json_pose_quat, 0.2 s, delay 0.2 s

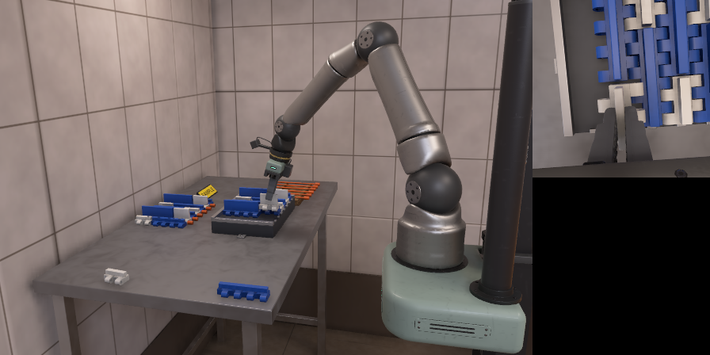R 486 -293 110, 26 -1 -96, -2 -100 0, 7. Base. Camera 149 1017 507, 25 -94 -24, -97 -25 -2
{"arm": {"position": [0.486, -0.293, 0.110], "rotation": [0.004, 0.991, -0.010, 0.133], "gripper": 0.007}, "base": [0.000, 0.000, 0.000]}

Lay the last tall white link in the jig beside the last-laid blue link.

{"arm": {"position": [0.487, -0.292, 0.103], "rotation": [0.003, 0.991, -0.010, 0.133], "gripper": 0.000}}
